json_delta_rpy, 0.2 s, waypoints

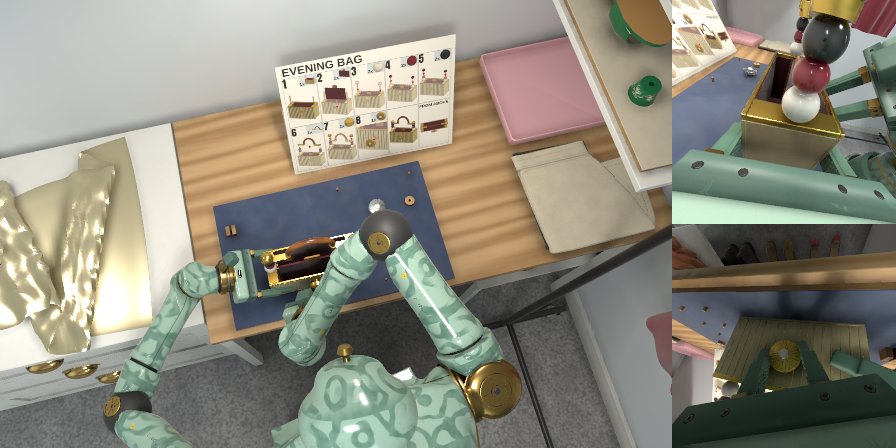R 418 -52 83, 57 -38 -73, 18 92 -34, 40. L 490 5 74, -18 -93 -32, -98 19 0, 80. Base. Camera 148 23 1386, 29 -13 -95, -40 -92 0

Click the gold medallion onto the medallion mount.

{"right": {"position": {"x": -0.5, "y": 0.4, "z": 0.5}, "rotation": {"roll": 0.0, "pitch": 0.0, "yaw": 0.1}, "grip": 0.01}, "left": {"position": {"x": -0.4, "y": 0.5, "z": 0.5}, "grip": 0.64}, "base": {"forward": 0.0, "left": -0.1, "turn_left": 0.0}}
